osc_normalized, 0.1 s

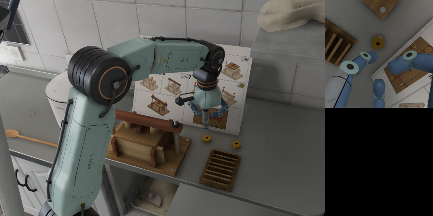R 475 -51 87, 2 1 -100, 89 45 2, 20, tips 0 -10 150, 19 11 118, -19 11 118. Base. Camera -167 -479 774, 56 54 -63, 64 -76 -9

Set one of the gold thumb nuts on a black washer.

[0.000, 0.000, 0.000, 0.000, 0.000, 0.000, -0.75, 0.000, -0.145, -0.043, 0.095, 0.058, -0.003, -0.102, 0.058, -0.005, 0.000, 0.000, 0.000]
